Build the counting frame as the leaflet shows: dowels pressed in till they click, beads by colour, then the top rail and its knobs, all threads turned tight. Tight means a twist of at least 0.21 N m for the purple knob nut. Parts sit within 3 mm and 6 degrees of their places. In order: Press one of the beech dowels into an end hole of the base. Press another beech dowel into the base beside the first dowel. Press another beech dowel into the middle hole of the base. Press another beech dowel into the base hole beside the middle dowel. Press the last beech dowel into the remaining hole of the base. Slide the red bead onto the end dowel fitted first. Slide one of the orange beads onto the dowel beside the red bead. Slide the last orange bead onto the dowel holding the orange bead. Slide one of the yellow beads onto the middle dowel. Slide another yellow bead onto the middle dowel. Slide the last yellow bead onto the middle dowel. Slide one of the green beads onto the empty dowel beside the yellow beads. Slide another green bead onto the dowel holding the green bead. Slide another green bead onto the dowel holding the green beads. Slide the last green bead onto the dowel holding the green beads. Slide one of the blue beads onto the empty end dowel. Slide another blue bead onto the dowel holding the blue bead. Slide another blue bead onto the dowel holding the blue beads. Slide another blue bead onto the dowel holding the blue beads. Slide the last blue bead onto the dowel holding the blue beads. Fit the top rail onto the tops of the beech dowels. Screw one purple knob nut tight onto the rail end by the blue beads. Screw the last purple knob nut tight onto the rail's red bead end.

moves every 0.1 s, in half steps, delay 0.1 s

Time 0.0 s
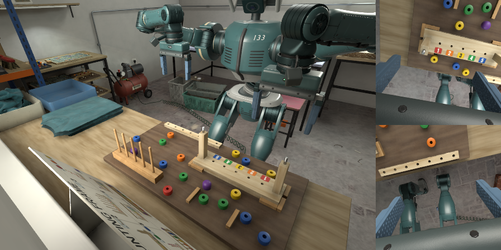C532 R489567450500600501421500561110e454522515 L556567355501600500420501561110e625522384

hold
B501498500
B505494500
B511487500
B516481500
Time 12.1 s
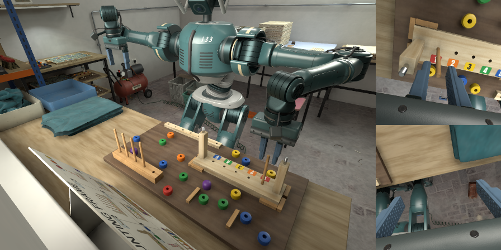C532 R420567494501600501421500562110e406539562 L556596361501600500420500560025e619544400

L432466515e456466466
L406490520
L385502525
L375512530
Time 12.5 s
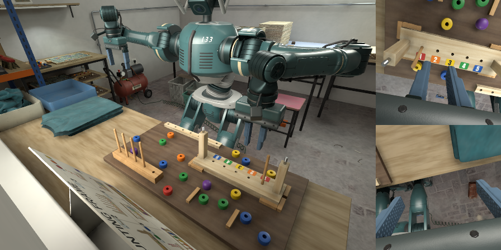C532 R420567494501600501421500562110e406540562 L540590364501600500420501560025e606537391

L373510528e397464454
L371508529
L371508529
L371510529
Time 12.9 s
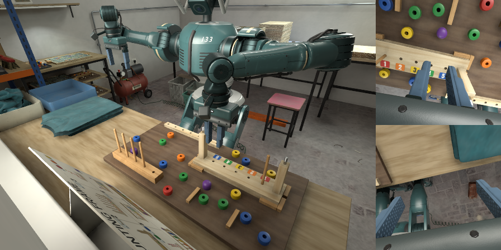C532 R420567494500600501421500562110e406539562 L513591370501600500420501560025e583530382

L371510529
L371510529e375494497
L373510528e374496507
L379508527e382502515
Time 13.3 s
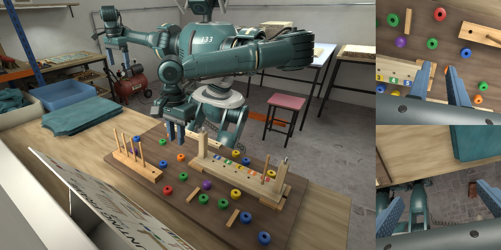C532 R420567494500600501421500562110e406539562 L489593375501600500420501560025e562529380

L389508524e390510522
L414506518e419508523
L443504510
L474502503
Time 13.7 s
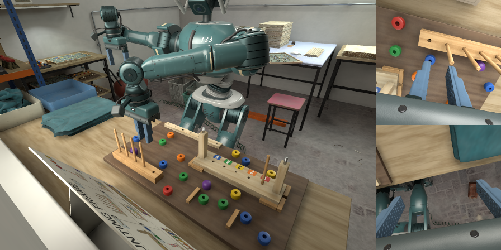C532 R420567494501600501421500562110e406539562 L466595380501600499420501560025e539530384

L492500500
hold
hold
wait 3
L501500498
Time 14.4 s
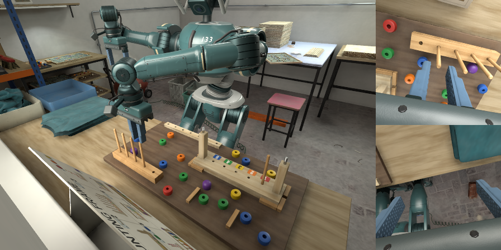C532 R420567494501600501421500562110e406540562 L462595381501600499420501560025e536531385

hold
hold
hold
L500514500
L500532500
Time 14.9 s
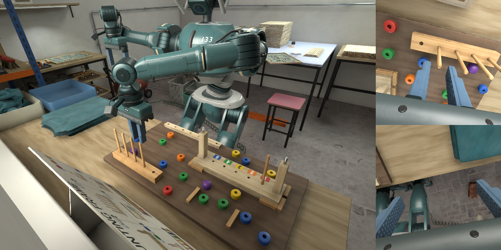C532 R420567494501600501421500562110e406540562 L462595380501600499420501560025e536531385

L498544500500502500500
L499548502
L499544502
L500536502
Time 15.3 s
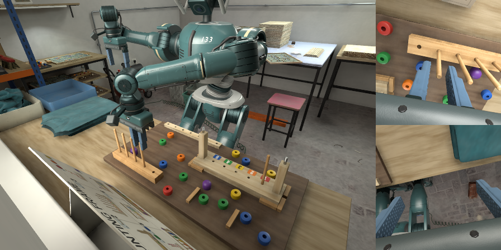C532 R420567494501600501421500562110e406540562 L462604381501600499421501561025e535536385

L500520500
hold
hold
L500500500500500500475
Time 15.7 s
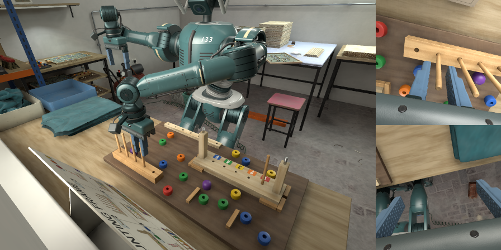C532 R420567494501600501421500562110e406540562 L462608381501600499421501561025e535537385

hold
hold
hold
hold
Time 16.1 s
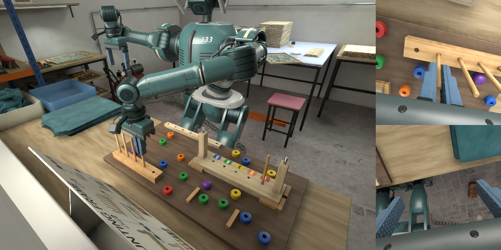C532 R420567494501600501421500562110e406540562 L462608381501600499421501561007e535537385

hold
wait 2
L500480500
L502456500
L510436498
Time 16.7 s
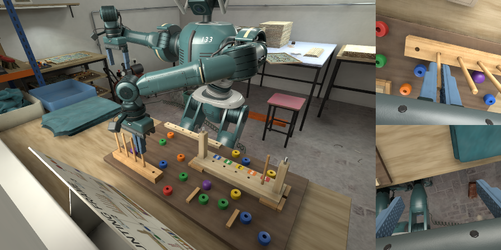C532 R420567494501600501421500562110e406540562 L462604381500600499421501561007e536535385

L522430497
L549444492
L577466487e578474482
L605486482e604484480
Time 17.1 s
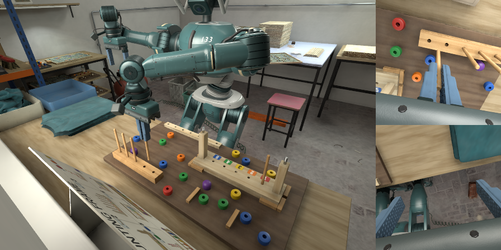C532 R420567494501600501421500562110e406540562 L470593380500600499421501561007e542530383

L623494479e620492484
L630498477e628500492
L630498477e629506502
L630500477e625514512
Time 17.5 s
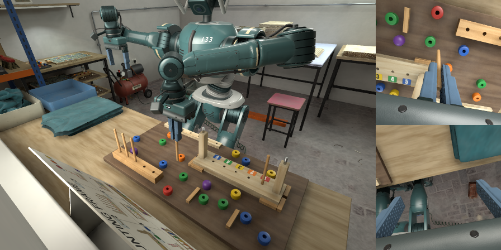C532 R420567494501600501421500562110e406540562 L495591375500600499421500561007e566528380

L630500477e625520522
L630498477e624526533
L630498477e618532542
L627498478e612538550
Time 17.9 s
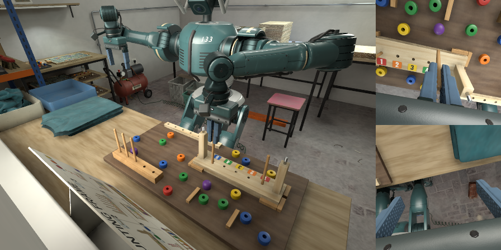C532 R420567494501600501421500562110e406540562 L526591371500600500421500561007e600534387

L620502478e598542553
L596520482e571536546
L567536487
L533544494
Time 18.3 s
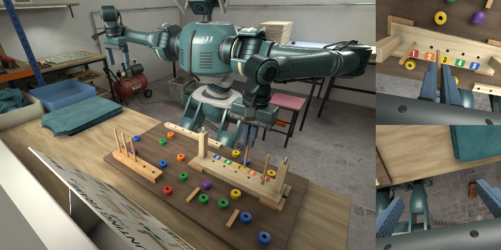C532 R420567494501600501421500562110e406539562 L547595367500600500421500561007e616542397

L512544497
L502528500
hold
hold
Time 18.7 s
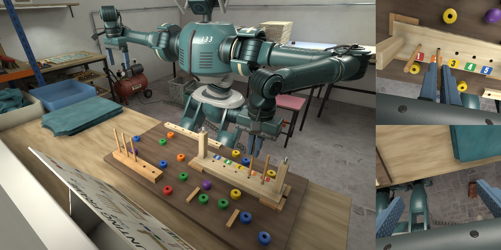C532 R420567494501600501421500562110e406539562 L549601367501600500421501561007e617543398

hold
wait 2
L498506499
L498512499
L500514498
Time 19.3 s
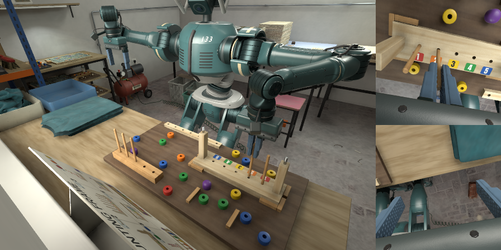C532 R420567494501600501421500562110e406539562 L548602367501600500421501561007e617543398

L500510500
L500510500
L500510500
hold
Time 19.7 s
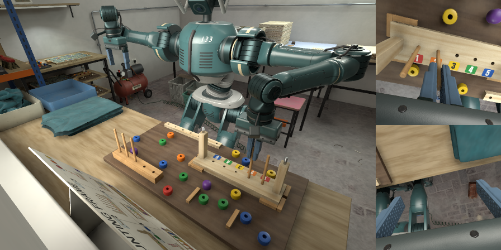C532 R420567494501600501421500562110e406539562 L548604367501600500421501561007e616544398

hold
L500512500
L500520500
L500526500
L502530500
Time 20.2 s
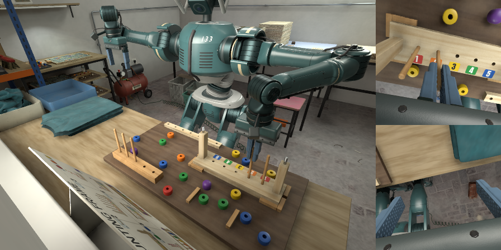C532 R420567494501600501421500562110e406539562 L548605367501600500421501561007e616544397

L502534501
L502540501
hold
L505536503
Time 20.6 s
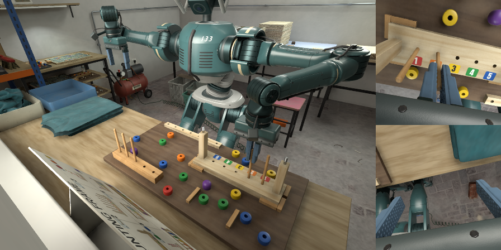C532 R420567495501600501421500562110e406539562 L548606367501600498421502561007e616544397

hold
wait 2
L505514503
L504504501504498501515
L504500501
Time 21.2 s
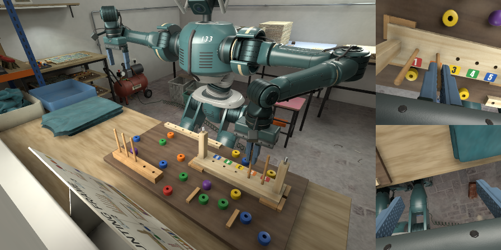C532 R420567494501600501421500562110e406539562 L548607367500600499421501561007e617544398

L502500501502500500500
hold
hold
hold
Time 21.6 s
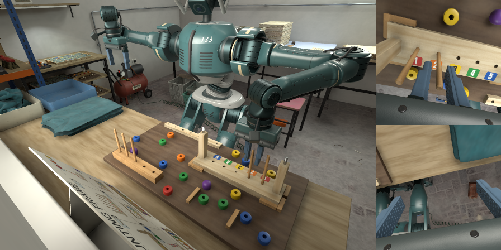C532 R420567494501600501421500562110e406539562 L549607367500600500421500561022e617544398

L500478500
L500454500
L494428501500500500503
L483414504
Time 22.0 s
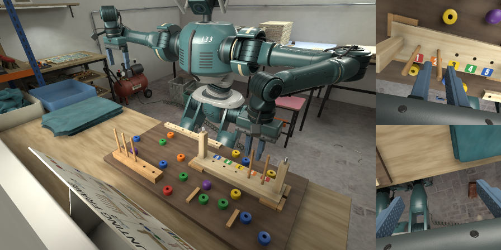C532 R420567494501600501421500562110e406539562 L548599367500600500421500561023e617543398

L461428508e470468479
L437458514
L410486519
L387504527
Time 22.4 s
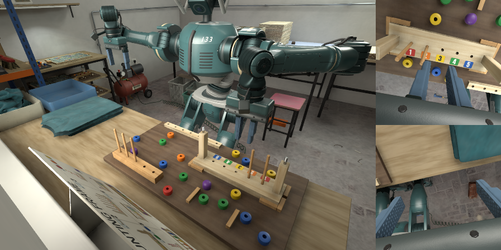C532 R420567494501600501421500562110e406539562 L538588369500600500421500561025e611538394

L374512530
L369512529e382466458
L369512529e376470467
L369512529e375478478
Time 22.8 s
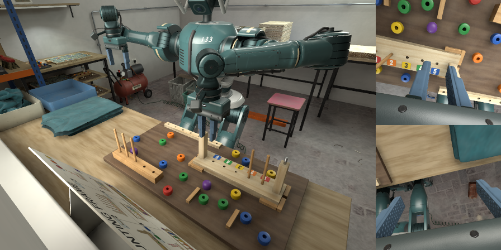C532 R420567494500600501421500562110e406539562 L508590376501600500421501561025e582529382

L369512529
L369510529
L369510529
L369512529
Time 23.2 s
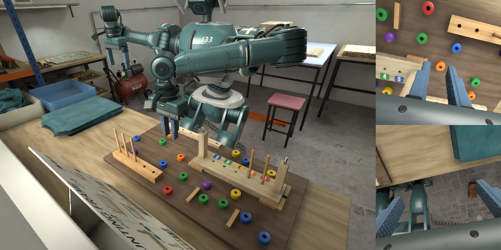C532 R420567494500600501421500562110e406539562 L480592382501600500421501561025e555528381

L375512528
L385510525e388508537
L412508518
L441504511
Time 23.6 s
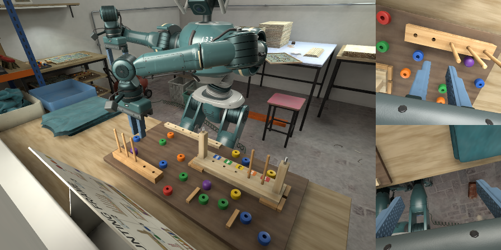C532 R420567494500600501421500562110e406539562 L457594387501600499421501561025e531530388

L472502503
hold
L500502498
hold
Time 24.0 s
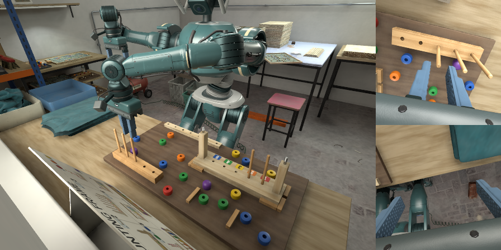C532 R420567494501600501421500562110e406539562 L453595388500600499421501561025e528531389

L500500498
hold
L500508500
L500522500
L500538500
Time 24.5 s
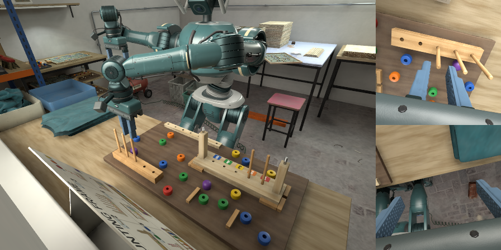C532 R420567494501600501421500562110e406539562 L453596388500600499421501561025e527531389

L500546500
L500546500
L500542500
L500530500
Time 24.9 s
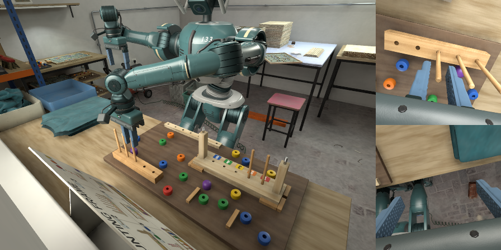C532 R420567494501600501421500562110e406539562 L453606388500600499421501561025e527537389

hold
L500502500
L500500500500500500475
hold
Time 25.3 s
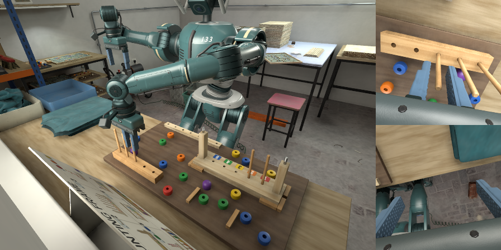C532 R420567494501600501421500562110e406539562 L453608388500600499421501561024e527538389

hold
hold
hold
hold
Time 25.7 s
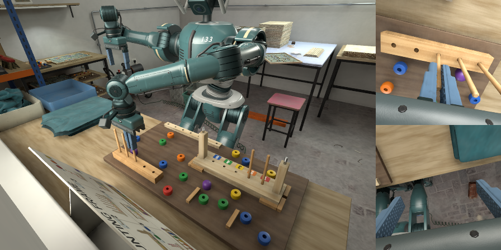C532 R420567494501600501421500562110e406539562 L453608387500600499421501561007e526538389

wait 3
L500480500
L502456500
L510434498
L524430496
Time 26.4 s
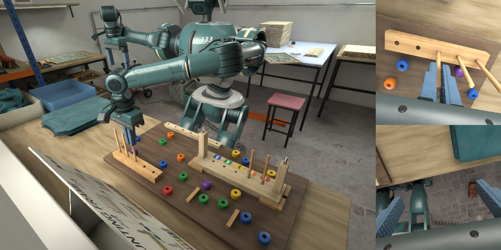C532 R420567494501600501421500562110e406539562 L453602387500600499421501561007e527536389

L549444492
L577466487
L605486482e601478468
L623494479e619484472
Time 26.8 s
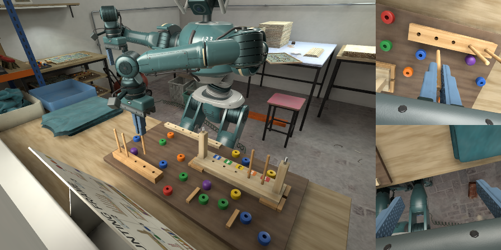C532 R420567494501600501421500562110e406539562 L466592385500600499421500561007e538529385

L630498477e627494478
L632500477e629502488
L630500477e628506499
L630500477e631512510
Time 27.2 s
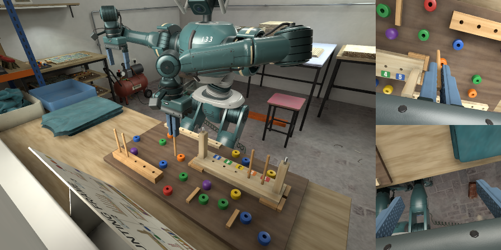C532 R420567494501600501421500562110e406539562 L497591380500600499421500561007e572528381

L632500477
L630498477
L628500478
L623504479
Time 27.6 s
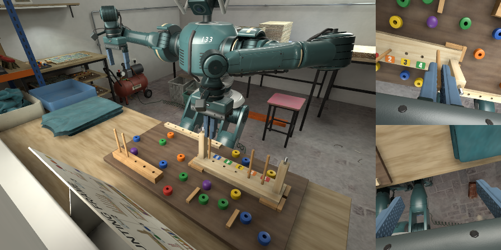C532 R420567494501600501421500562110e406540562 L524591376499600500421500561007e599534387

L597518484
L567536487
L535546491
L514544497
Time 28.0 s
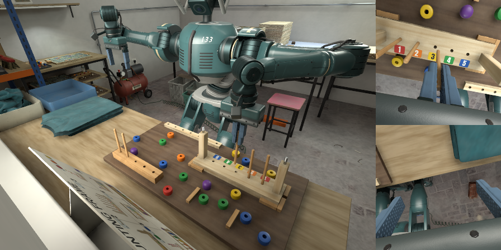C532 R420567494501600501421500562110e406540562 L539597374500600500421500561007e612541394

L502528500
L500510500
hold
hold
L500506498
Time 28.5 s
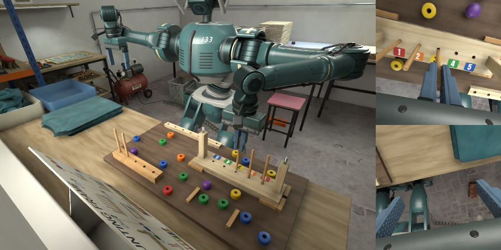C532 R420567494501600501421500562110e406540562 L540601374500600500421500561007e612542394

L499510496
L500512498
L500510500498500500500
L498510500
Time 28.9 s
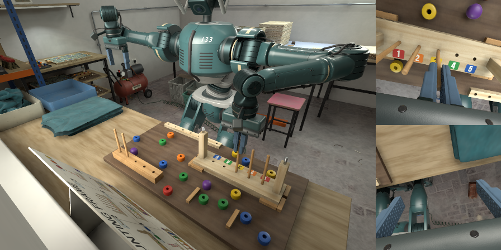C532 R420567494501600501421500562110e406540562 L540603373500600500421501561007e612542394

L498510500
L500508498
hold
hold
L500512500
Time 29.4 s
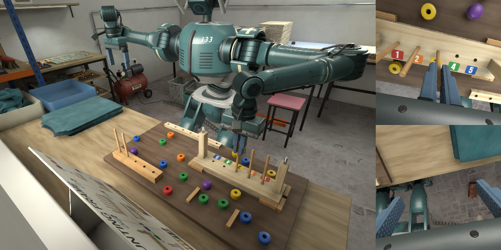C532 R420567494501600501421500562110e406540562 L540604374500600500421501561007e611542394

L500520500e502496501
L500526500
L502530500
L502534500
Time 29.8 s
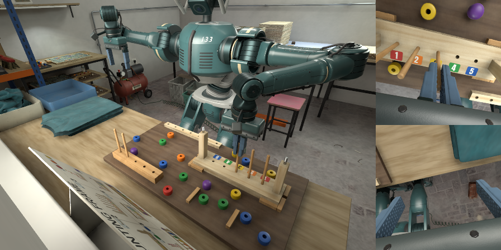C532 R420567494501600501421500562110e406540562 L540605374501600499421501561007e611541393

L504540501
hold
hold
hold
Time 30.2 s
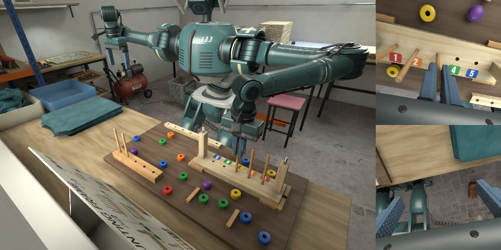C532 R420567495501600501421500562110e406540562 L539607373500600497421501561007e611542394

hold
hold
hold
L505536503
